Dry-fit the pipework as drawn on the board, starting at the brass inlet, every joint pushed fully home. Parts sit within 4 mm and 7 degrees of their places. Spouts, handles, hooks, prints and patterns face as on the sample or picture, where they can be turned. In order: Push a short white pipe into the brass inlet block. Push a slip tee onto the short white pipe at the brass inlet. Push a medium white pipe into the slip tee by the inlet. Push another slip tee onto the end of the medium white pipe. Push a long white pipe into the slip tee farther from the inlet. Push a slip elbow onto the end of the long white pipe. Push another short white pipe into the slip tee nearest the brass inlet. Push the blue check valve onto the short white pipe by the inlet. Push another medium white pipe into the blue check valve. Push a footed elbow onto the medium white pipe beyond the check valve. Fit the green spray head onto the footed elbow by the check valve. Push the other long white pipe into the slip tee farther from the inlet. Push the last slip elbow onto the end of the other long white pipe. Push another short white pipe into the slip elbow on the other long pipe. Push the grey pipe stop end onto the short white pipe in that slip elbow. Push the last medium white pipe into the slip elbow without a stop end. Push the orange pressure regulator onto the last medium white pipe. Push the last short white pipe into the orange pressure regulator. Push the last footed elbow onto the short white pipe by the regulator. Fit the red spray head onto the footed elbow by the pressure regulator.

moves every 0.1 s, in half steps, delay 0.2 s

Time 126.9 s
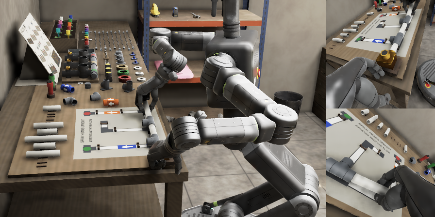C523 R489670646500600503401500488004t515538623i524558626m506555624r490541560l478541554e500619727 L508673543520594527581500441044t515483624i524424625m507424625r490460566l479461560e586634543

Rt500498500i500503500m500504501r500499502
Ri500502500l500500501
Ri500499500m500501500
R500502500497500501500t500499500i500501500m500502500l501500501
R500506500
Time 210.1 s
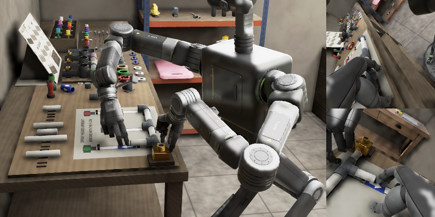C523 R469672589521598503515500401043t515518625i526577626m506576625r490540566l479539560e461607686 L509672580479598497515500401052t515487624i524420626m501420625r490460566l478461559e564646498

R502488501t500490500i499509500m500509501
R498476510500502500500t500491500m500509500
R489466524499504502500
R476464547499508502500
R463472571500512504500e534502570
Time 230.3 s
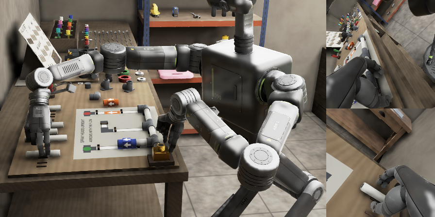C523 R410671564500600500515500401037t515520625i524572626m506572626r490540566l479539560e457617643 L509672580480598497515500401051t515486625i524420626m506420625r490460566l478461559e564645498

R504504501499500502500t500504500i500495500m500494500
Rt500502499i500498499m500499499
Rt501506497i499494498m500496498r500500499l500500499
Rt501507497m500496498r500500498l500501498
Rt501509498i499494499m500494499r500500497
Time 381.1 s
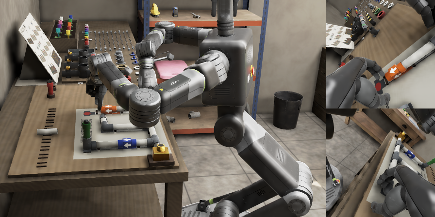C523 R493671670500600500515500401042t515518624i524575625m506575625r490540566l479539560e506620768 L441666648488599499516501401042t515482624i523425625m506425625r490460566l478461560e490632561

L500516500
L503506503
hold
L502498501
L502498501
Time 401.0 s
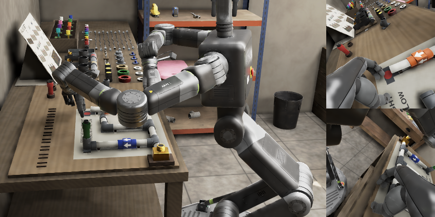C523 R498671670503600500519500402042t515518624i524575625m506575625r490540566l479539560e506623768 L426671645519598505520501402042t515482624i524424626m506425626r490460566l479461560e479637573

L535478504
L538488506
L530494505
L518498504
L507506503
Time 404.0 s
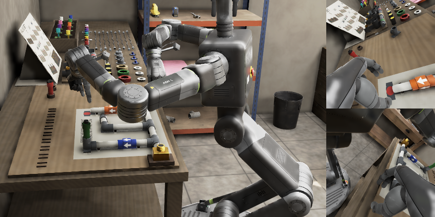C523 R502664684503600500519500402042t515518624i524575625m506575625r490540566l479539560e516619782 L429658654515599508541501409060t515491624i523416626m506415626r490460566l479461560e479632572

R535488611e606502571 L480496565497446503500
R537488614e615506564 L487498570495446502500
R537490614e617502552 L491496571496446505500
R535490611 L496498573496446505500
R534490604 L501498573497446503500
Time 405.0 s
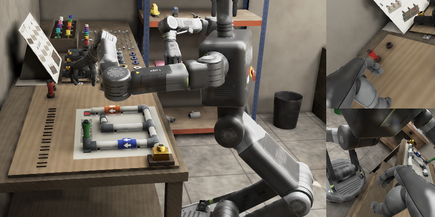C523 R519658738503600500519499402042t515518624i524575625m506575625r490540566l479539560e569621809 L423657691501600508598501481060t515491624i523416626m506415626r490460566l479461560e464628607

L532498574496450499500e507474624
L537502573496450499500e516462623
L537502572496452499500e526454619
L538510570496454499500e536460616
L536516563496458499500e543470608
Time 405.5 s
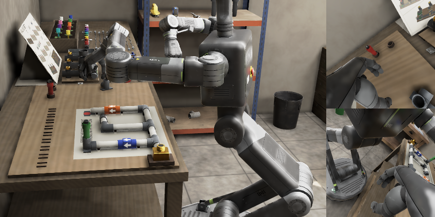C523 R520658742503600500519500402042t515518624i524575625m506575625r490540566l479539560e572621809 L430658711499600503597500526060t515491624i523416626m506415626r490460566l479461560e464621637

L532526550496466499500e542486593
L523532536498474499500e536504569
R501498496 L514530520500484500500
L506520507
L501508498
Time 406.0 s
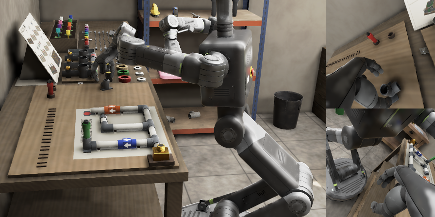C523 R520658742503600500519500402042t515518624i524575625m506575625r490540566l479539560e571621809 L438663726500600499582501557060t515491624i523416626m506415626r490460566l479461560e474615662

hold
hold
hold
hold
hold
R500498496 L502498494
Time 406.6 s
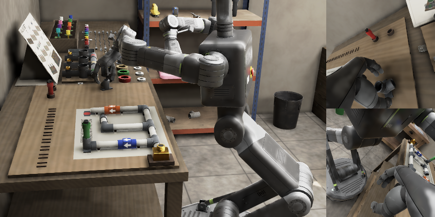C523 R520658742503600500519500402042t515518624i524575625m506575625r490540566l479539560e571621809 L439666727500600500581501559060t515491624i523416626m506415626r490460566l479461560e475617664

R500498494
hold
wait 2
L501504496t500493500i500505500m500506500
L501512496t500488500i500511500m500511500
L501522498501500498500t500487500i500512500m500512500
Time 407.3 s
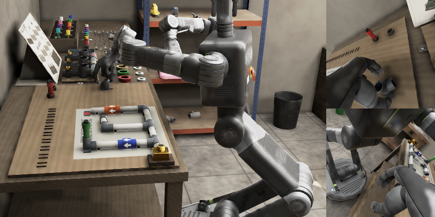C523 R520658741503600500519500402042t515518624i524575625m506575625r490540566l479539560e571621809 L439666727500600500581500559060t515491624i523416626m506415626r490460566l479461560e475617664

L501526498t500489500i500512500m500513500
L501522498t500490500m500507500
L501514496t500497500i500506500m500506500
Lt500496500i500504500m500504500
L503500497t501492498i500505499m500505498l500500499
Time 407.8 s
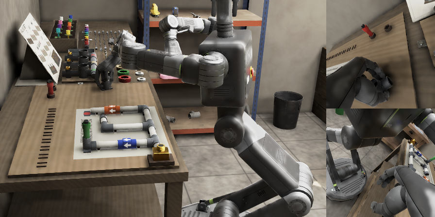C523 R520658741503600500519500402042t515518624i524575625m506575625r490540566l479539560e571621809 L439672727501600500581500559027t515474625i523432626m506432626r490460566l479461560e475620664

Lt503474491i499512496m499512495r500500498l500500498
Lt504462483i498518493m499518491r500500497l500500497
L501498498t503468487i498516495m499515494l501500497
Lt503471489r500500497
Lt503474491i498514496m499514495r500500497l501499497
L501496498t502479493i498512497m500512496
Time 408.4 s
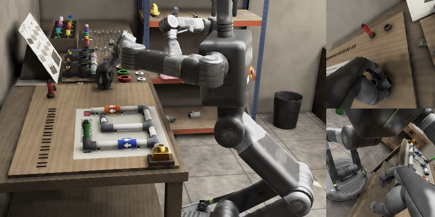C523 R520658741503600500519500402042t515518624i524575625m506575625r490540566l479539560e571621809 L439673727501600500581500559021t515471624i524434625m506434625r490460563l479461557e474621664

R499498491 L501490498t501484495i499509497m500509497r500500497l500500498
R494500481 L501482496t501488497i499507498m500507498l500500498
R488500459 L500468487500508500500t500492498i499505499m500505498r500499497l500500498
R480502439499502502500e447498493 L497460473500518500500t500493498i499504499l500499498
R472504415e419494483 L493464457502530501500m500504498
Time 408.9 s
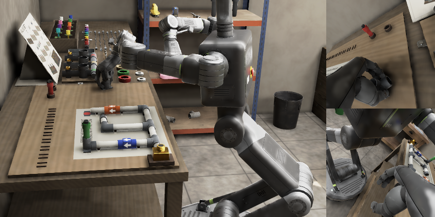C523 R519658740503600500519500402042t515518624i524575625m506575625r490540566l479539560e569621809 L439671727500600500581500559022t515472624i524435625m506434625r491460559l479460554e474620664

R466506398501502503500e400496476 L489476443502542501500t501491498r499499499l500499499
R461508387e382500460 L490486434500550500500t501486496i500506498m500506498l500499500
R460508385499502502500e385498453 L492494431500552500500t502479494i499510498m500509497r499498499
R460508383499504502500e386494440 L491494433500552500500t502475492i499511497m499511496l500499500
R460506385e392492430 L491496433500552500500i498512497m499512496e486492388
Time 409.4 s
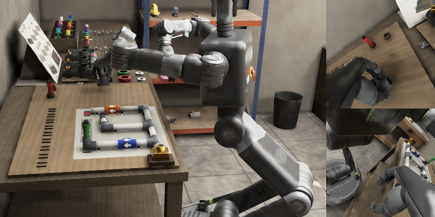C523 R511660718502600501518500402042t515518624i524575625m506575625r490540566l479539560e546620803 L437665716500600500594500533023t515473624i523435625m506435625r490458557l479459551e466616644

R460508383499502502500e397494421 L492498431500554500500t502478493i498511496m499511496e493496386
R460508385499502504500e407496416 L492498431500552500500t502482494i499510497m500510496e501502387
R461514387e418498412 L491498433501552498500t502485496i499508498m500508497l500500499e506508393
R463516394499504502500 L489496432501552498500t502487496i499506498m500507497e516506395
R471524417 L489498432500552500500t501487497m499506498
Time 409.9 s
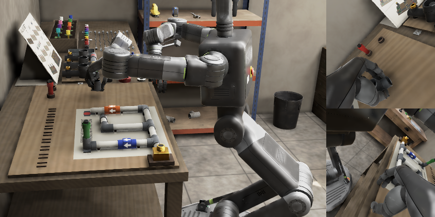C523 R501663689501600501516501401042t515518624i524575625m506575625r490540566l479539560e518619784 L434664698500600500599500486022t515472624i523435625m506435625r490457556l478458551e463614615

R479530441 L491498433500554500500t501488497
R489530472 L492498435500554500500t501485496
R498520493 L491496437500554500500t501482495i500508498m500508497
R501510503 L491498437500552500500t501481495i499509498
R503502503499500502500 L490498434500552500500
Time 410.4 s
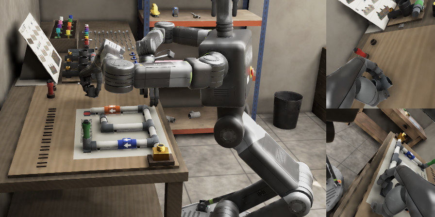C523 R493670669501600501515501401042t515518624i524575625m506575625r490540566l479539560e506621768 L431664681500600500582500442023t515473624i523435625m506435625r490457556l478458551e469617589

L491498433500554500500t501482495
L490500434500554500500t501484495i499508497
L491504437499552502500t501487496i500507498m500506498
L492506441499550502500t501488497i500506498
L493514450500542500500t501487497
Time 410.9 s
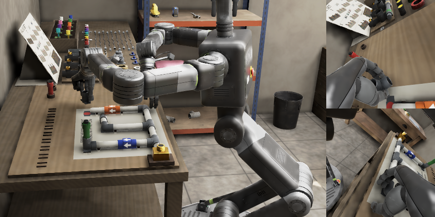C523 R493671669500600501515501401042t515518624i524575625m506575625r490540566l479539560e506621768 L428665664501600500546500411022t515472624i523435625m506435625r490457556l478458551e477620574

L495520462500532500500t501484495i499507498m499507497e505508493
L499520478500518500500t502483495
L502514494499508502500
L502506501t502482495i499509498m500509497
Lt502480494
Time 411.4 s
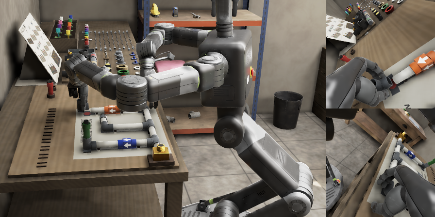C523 R493671669500600501515501401042t515518624i524575625m506575625r490540566l479539560e506622768 L426669652501600501516501401022t515472624i524435625m506435625r490457556l478458551e479624571

Li498510497m500510496
Lt502481494m499509496
L503498503t501483495i499509497m499508497
Lt501484496i499508498
R503498503 Lt502482495m500508497
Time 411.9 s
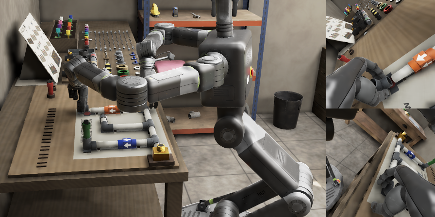C523 R493671669500600501515501401042t515518624i524575625m506575625r490540566l479539560e506621768 L426670652500600500515500401022t515472624i523435625m506435625r490457556l478458551e479624571

Li499509498
R503498503
Lt501484495i499508497
Lt501485496i499507498m500507498
Lt501486496m500506498
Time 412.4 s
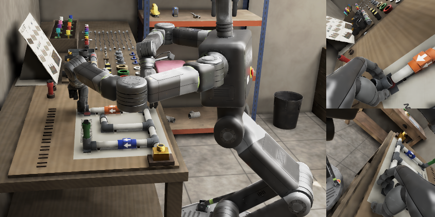C523 R494671670500600501515501401042t515518624i524575625m506575625r490540566l479539560e506622768 L426670652500600500515500401022t515472624i524435626m506435625r490457556l478458551e479624571

L504500501t501484496m500507498
L504504501498502499500
R502500501 L505508504t501485496
R500500500 L505508504t501487496
L505506504498500499500t501488497i499507498m499507497
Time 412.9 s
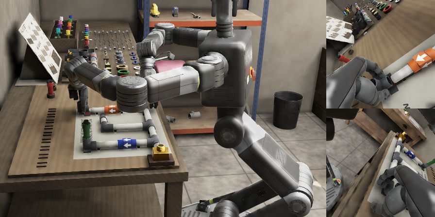C523 R494671670500600501515501401042t515518624i524575625m506575625r490540566l479539560e506622768 L426671652500600500515500401022t515472624i524435625m507434626r490457556l478458551e479624571

R500498500498500499500 Lt501489497i499506498
R500498500 L506498502t501488497
L507498503t501486496i499507498
R499498502 L512498502t502482495i499508498m500508497
R497498501 L512498502500498500500t502480494i499509498m500509497
